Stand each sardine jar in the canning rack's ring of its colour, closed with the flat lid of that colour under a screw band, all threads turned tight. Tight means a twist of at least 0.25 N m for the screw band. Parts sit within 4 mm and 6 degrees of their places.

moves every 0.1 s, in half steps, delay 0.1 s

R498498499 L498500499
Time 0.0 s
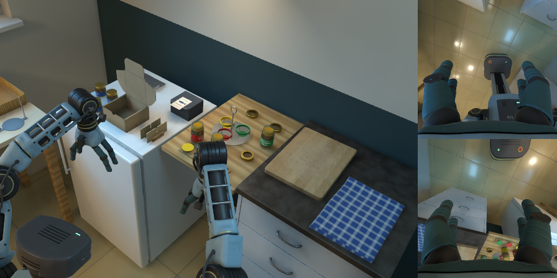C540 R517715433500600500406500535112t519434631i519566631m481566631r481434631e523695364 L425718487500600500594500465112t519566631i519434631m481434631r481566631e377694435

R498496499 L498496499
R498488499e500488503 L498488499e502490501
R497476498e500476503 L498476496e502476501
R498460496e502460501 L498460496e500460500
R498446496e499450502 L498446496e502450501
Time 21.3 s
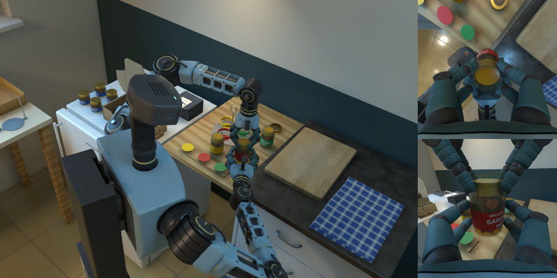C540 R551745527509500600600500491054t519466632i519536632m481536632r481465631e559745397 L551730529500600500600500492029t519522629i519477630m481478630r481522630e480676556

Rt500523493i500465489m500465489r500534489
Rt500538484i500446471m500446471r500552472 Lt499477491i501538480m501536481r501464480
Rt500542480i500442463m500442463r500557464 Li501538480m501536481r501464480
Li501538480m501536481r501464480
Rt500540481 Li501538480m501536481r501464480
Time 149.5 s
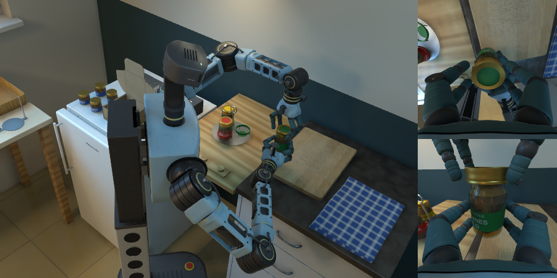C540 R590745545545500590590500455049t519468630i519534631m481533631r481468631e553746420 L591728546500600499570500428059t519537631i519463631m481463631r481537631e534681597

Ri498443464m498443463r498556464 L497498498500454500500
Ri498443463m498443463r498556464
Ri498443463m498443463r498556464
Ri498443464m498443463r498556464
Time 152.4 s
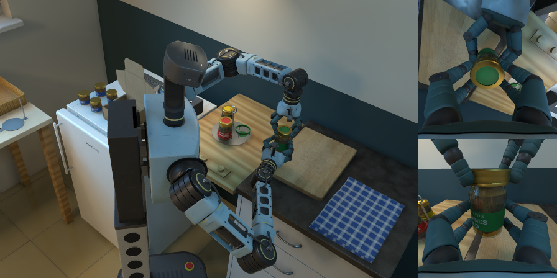C540 R590745545545500589589499455049t519468630i519534631m481533631r481468631e553746420 L591728546500600500402500521043t520528630i519470631m481471631r481529630e536687598

Ri498443464m498443463r498556464
Ri498443464m498443463r498556464
Ri498443464m498443463r498556464
Rt500531489i498453477m498453477r498546477
Rt500511498i499482496m499482496r499518496
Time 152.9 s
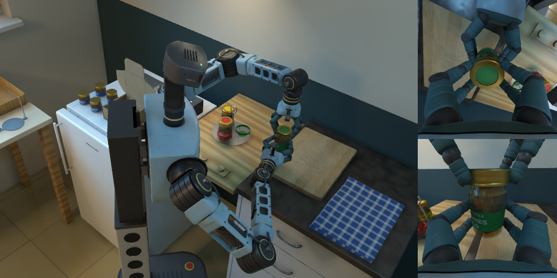C540 R590745545546500589589499454049t519468630i519534631m481533631r481468631e553747420 L591728546500600500403500526043t520529630i519469631m481472631r481528630e536688598

Rt500499500i500501500m500501500r500499500
Rt500497500i500503500m500503500r500497500
Rt500496500i500505500m500505500r500496500 L498498499
Rt500488500i500512500m500512500r500488500 Li501515497m501512497r501488498
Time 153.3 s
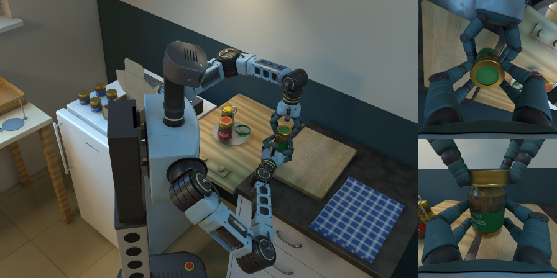C540 R590745545545500589589500455055t519464630i519536631m481536631r481464631e553747420 L591728546500600500404500527043t519530630i519470631m481472631r481528630e536688598

Rt500488500r500488500 L499496502
Rt500493500i500507500m500507500r500492500 L505496514500494500500
Ri500502500m500502500r500498500 L512498534500486500500
L513502565500474500500
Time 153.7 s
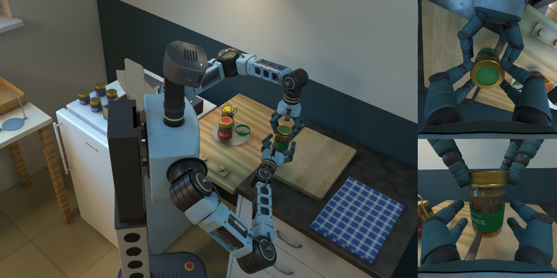C540 R590745545545500589589500455076t519454631i519546631m481546631r481454631e553746420 L591728547500600500404500527043t519530630i519470631m481472631r481529631e536688598

L508508596500460500500
L485518619500434500500
L459526634500410500500e419514577
L433534635500392500500
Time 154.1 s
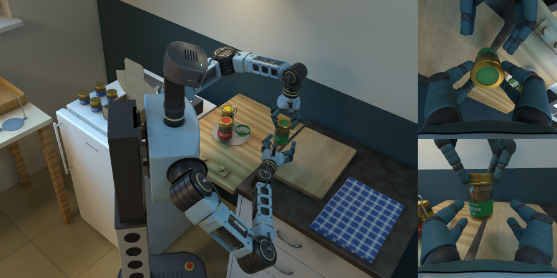C540 R590745545545500590590500455076t519454631i519546631m481546631r481454631e553746420 L592730561500600500400500503043t519530630i519470631m481472631r481529631e532689603

L414538633500384500500
L405542626500378500500
L400542622502376501500
L401542618502374501500
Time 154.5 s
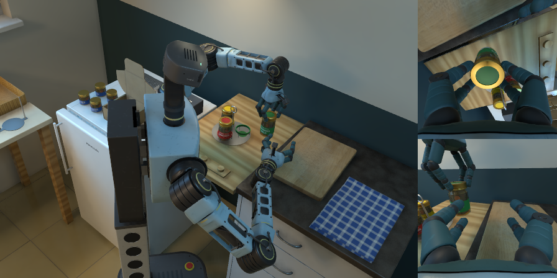C540 R590745545544500590590500456076t519454631i519546631m481546631r481454631e553746420 L580737582501600499417500444043t519530630i519470631m481472631r481529631e515693616

L404540613502378501500
L416534597500394503500
L433526579500416503500i501515497m501512497r501488497
L451518555502444501500
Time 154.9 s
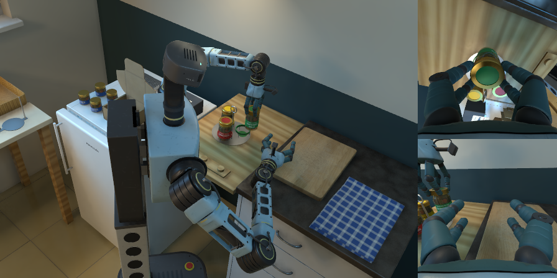C540 R590745545544500590590500456076t519454631i519546631m481546631r481454631e553746420 L566743600500600500466500406043t519530630i519470631m481472631r481529631e496698624

L467512537502468501500
L480506520
L488500509500494500500
hold
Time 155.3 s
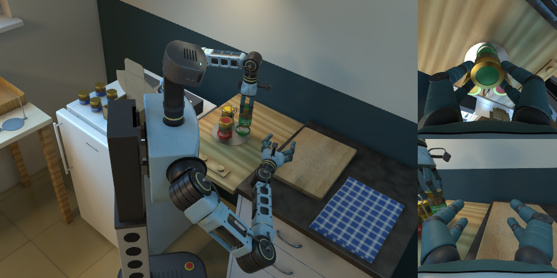C540 R590745545544500590590500456076t519454631i519546631m481546631r481454631e553746420 L561746606500600500484500401043t519530630i519470631m481472631r481529631e488700625

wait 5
L500494497
hold
hold
hold
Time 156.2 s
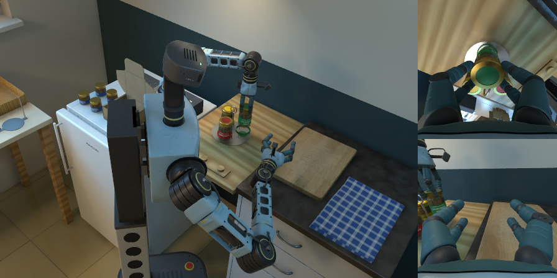C540 R590745545545500590590500455076t519454631i519546631m481546631r481454631e553746420 L561746607500600500485500401043t519530630i519470631m481472631r481529631e487700625

L495514496
L494534498503500500500
L494552498
L495560496t499492499i501515497m501512497r501488497
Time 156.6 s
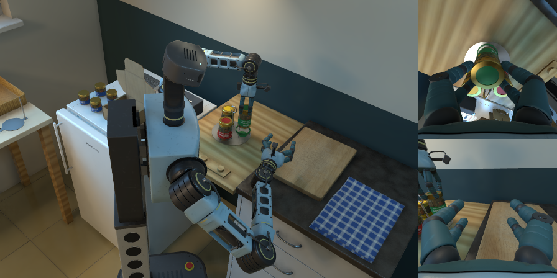C540 R590745545545500590590500455076t519454631i519546631m481546631r481454631e553746420 L561749607500600500484500401043t519530630i519470631m481472631r481529631e487700625

L497558498i501515497m501512497r501488497
L497550498i501515497m501512497r501488497
L497532498i501515497m501512497r501488497
Li501515497m501512497r501488497
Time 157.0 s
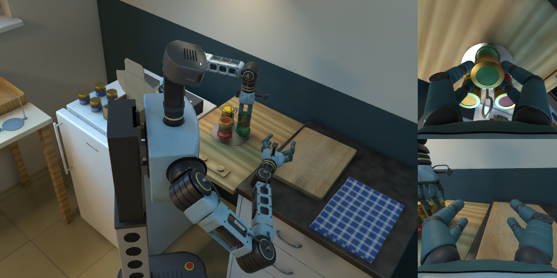C540 R590745545545500590590500455076t519454631i519546631m481546631r481454631e553746420 L561758607500600501485501401043t519530631i519470631m481472631r481529631e486702625

Li501514497m501512497r501488497
Li501514497m501512497r501488497
Li501514497m501512497r501488497
Li501515497m501512497r501488497
Lt499494499i501511498m501509498r501491498
Lt500498499i500504499m500503499r500497499
Lt500501500i500499500m500499500r500501500
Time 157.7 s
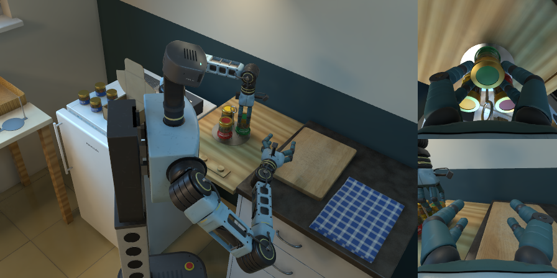C540 R590745545545500590590500455076t519454631i519546631m481546631r481454631e553746420 L560759607500600501485501401044t519530631i519470631m481472631r481529631e486702625

Lt500503500i500497500m500497500r500503500
L500494497t500505500i500495500m500495500r500505500
L500480497t500510500i500490500m500489500r500511500
L500462497t500508500i500492500
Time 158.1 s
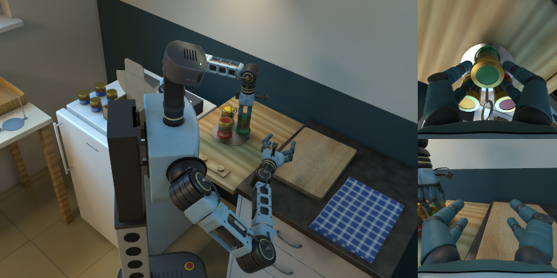C540 R590745545545500590590500455076t519454631i519546631m481546631r481454631e553746420 L560759607500600501485501401052t519534631i519466631m481468631r481533631e486702625

L498434499t500504500i500495500m500494500r500506500
L497410498
L497394498
L497386498499500502500
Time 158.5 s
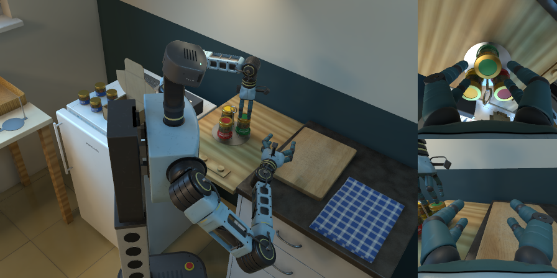C540 R590745545545500590590500455076t519454631i519546631m481546631r481454631e553746420 L560749607500600501485501401064t519540631i519460631m481460631r481540631e486701625

L498388499
L498396499e518474496
L498418496
L498440496500500500500
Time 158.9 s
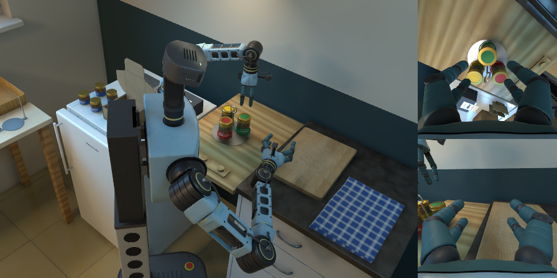C540 R590745545545500590590500455076t519454631i519546631m481546631r481454631e553746420 L561732607500600500485500401064t519540631i519460631m481460631r481540631e489699625

L498464496
hold
hold
hold
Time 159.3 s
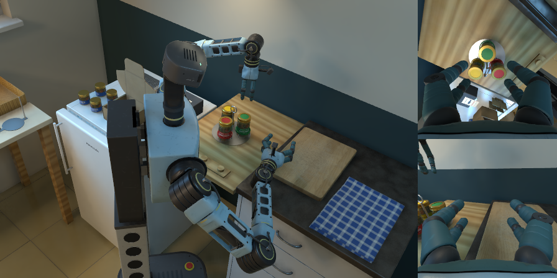C540 R590745545545500590590500455076t519454631i519546631m481546631r481454631e553746420 L560727606500600500485500401064t519540631i519460631m481460631r481540631e490696624

hold
hold
hold
L498502499
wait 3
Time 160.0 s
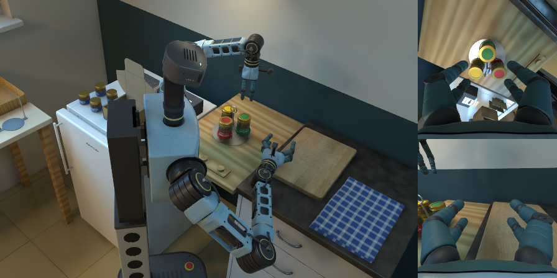C540 R590745545545500590590500455076t519454631i519546631m481546631r481454631e553746420 L561727607500600500484500401064t519540631i519460631m481460631r481540631e490696624

hold
hold
hold
hold
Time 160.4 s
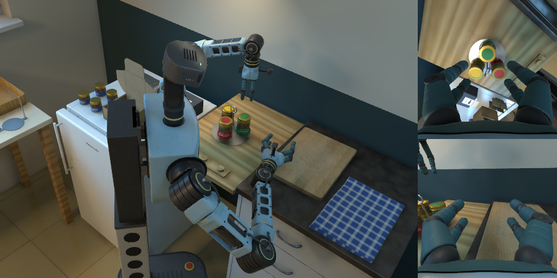C540 R590745545545500590590500455076t519454631i519546631m481546631r481454631e553746420 L561727607500600500485500401064t519540631i519460631m481460631r481540631e490696624

hold
hold
hold
hold
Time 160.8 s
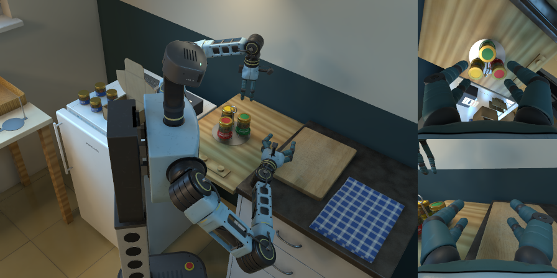C540 R590745545545500590590500455076t519454631i519546631m481546631r481454631e553746420 L561727607500600500485500401064t519540631i519460631m481460631r481540631e490696624

done
